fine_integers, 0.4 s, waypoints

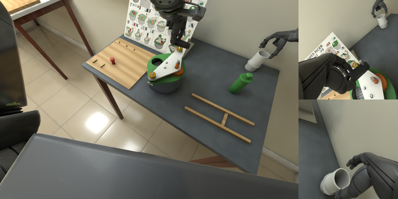R 687 -451 110, 0 0 -100, 98 20 0, 63, tips 13 2 104, 20 77 106, 5 77 105, -9 33 55, -18 33 50. L 511 -11 232, 0 1 -100, -94 33 0, 19, tips 13 -24 104, 21 -55 105, 5 -56 105, -8 -35 47, -18 -35 42. Base. Head 10 60. Camera 120 10 486, 49 9 -87, 17 -98 0
68722,-45104,11047,19817,24330,18,6287,1268,153,10441,1990,7685,10551,513,7714,10544,-869,3336,5541,-1772,3297,5007,51133,-1064,23211,-18112,25576,35,1889,1262,-2386,10377,2056,-5514,10540,491,-5555,10487,-798,-3526,4709,-1827,-3507,4247,0,0,0,1759,10474

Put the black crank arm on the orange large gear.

68669,-45008,11119,19815,24330,10,6300,1255,152,10437,2064,7705,10549,520,7759,10550,-876,3332,5538,-1741,3301,5020,49545,-4210,17731,-16462,26805,-14,452,1345,-3328,10143,1876,-4881,10332,541,-5113,10273,-805,-3539,4701,-1773,-3417,4318,8,-3,1,1761,10471
